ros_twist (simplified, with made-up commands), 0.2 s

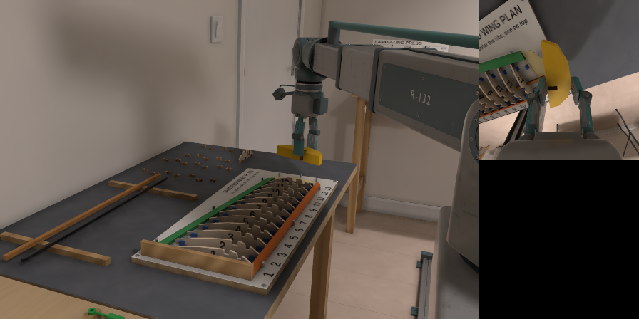R 453 -606 86, 0 0 -100, -36 -93 0, 42. Camera 171 502 397, 36 -89 -29, -92 -39 2

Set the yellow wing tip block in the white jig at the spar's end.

twist: {linear: {x: 0.001, y: 0.033, z: -0.004}, angular: {x: 0.00, y: 0.00, z: 0.72}}
gripper: {position: 0.033}
